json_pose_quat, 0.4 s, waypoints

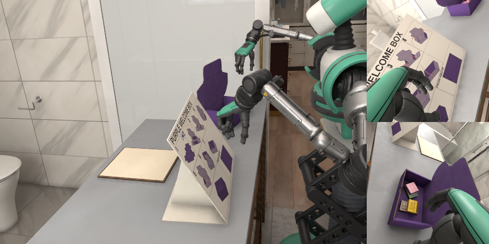R 365 -491 214, 0 -1 -100, 65 76 0, 64, tips 15 7 125, 24 86 126, 7 86 126, -10 40 66, -21 39 59. L 394 267 198, -2 1 -100, -70 71 2, 40, tips 15 -19 125, 24 -74 125, 7 -74 125, -10 -40 66, -21 -39 59. Base. Camera 361 1229 645, 18 -91 -38, -98 -17 -8
{"right": {"position": [0.365, -0.491, 0.214], "rotation": [0.003, 0.347, 0.938, -0.003], "gripper": 0.064, "thumb": [0.015, 0.007, 0.125], "index": [0.024, 0.086, 0.126], "middle": [0.007, 0.086, 0.126], "ring": [-0.010, 0.040, 0.066], "little": [-0.021, 0.039, 0.059]}, "left": {"position": [0.394, 0.267, 0.198], "rotation": [0.006, 0.380, -0.925, -0.008], "gripper": 0.040, "thumb": [0.015, -0.019, 0.125], "index": [0.024, -0.074, 0.125], "middle": [0.007, -0.074, 0.125], "ring": [-0.010, -0.040, 0.066], "little": [-0.021, -0.039, 0.059]}, "base": [0.000, 0.000, 0.000]}

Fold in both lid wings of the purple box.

{"right": {"position": [0.404, -0.433, 0.214], "rotation": [0.005, 0.344, 0.939, -0.002], "little": [-0.021, 0.039, 0.060]}, "left": {"rotation": [0.003, 0.374, -0.927, -0.012], "gripper": 0.039}, "base": [-0.009, -0.029, -0.062]}
